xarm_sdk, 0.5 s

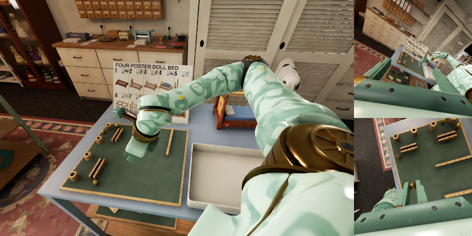R 428 -183 149, 38 23 -90, 52 -85 0, 17. L 353 405 368, 49 -86 -14, -78 -51 36, 110. Base. Head -48 40. Camera 131 -63 544, 51 -57 -64, -74 -67 0
right.set_servo_cartesian([427.6, -183.3, 149.2, 179.9, -26.2, 31.7])
right.set_gripper_position(132)
left.set_servo_cartesian([353.1, 405.1, 368.3, 110.9, -67.6, 10.4])
left.set_gripper_position(850)
base.move(0.0, 0.0, 0.0)
head.move(-48.0, 39.9)

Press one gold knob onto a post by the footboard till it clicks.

right.set_servo_cartesian([440.9, -300.6, 196.6, 180.0, -26.0, 13.5])
right.set_gripper_position(0)
left.set_servo_cartesian([353.1, 404.9, 368.4, 111.1, -67.6, 10.2])
base.move(-0.1, -0.1, 0.0)
